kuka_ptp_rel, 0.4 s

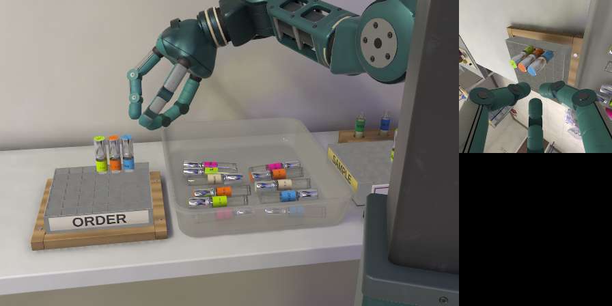R joints -45 15 80 64 -64 143, 251 436 124, -50 42 -76, -22 -91 -35, 13, tips 0 -16 152, 12 7 152, -12 7 152. Torso joints 812. Base. Camera -459 135 427, 88 21 -43, 24 -97 1

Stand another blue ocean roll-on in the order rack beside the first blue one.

PTP_REL {A1 10.35, A2 -9.85, A3 9.57, A4 4.31, A5 -12.24, A6 -20.66}
GRIP(26.3)
